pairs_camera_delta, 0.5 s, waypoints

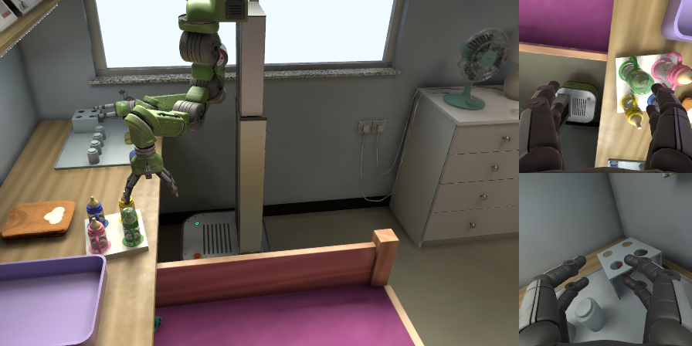R -755 -294 2006, -98 10 14, 12 -22 97, 54, tips 18 -35 147, 18 35 147, -18 35 147, -18 -35 147. L -341 67 1324, -3 84 54, -97 11 -23, 126, tips 18 74 147, 18 -74 147, -18 -74 147, -18 74 147. Base. Camera 977, 3 -84 -54

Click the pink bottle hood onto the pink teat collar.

R: position x=-9 y=+21 z=+14 rotation rx=+11.3 ry=-3.3 rz=+2.0 grip=-1 thumb thumb_x=+0 thumb_y=+0 thumb_z=+0 index index_x=+0 index_y=+0 index_z=+0 middle middle_x=+0 middle_y=+0 middle_z=+0 ring ring_x=+0 ring_y=+0 ring_z=+0 | L: position x=+0 y=+0 z=+0 | base forward=+0 left=+0 turn_left=+0.0
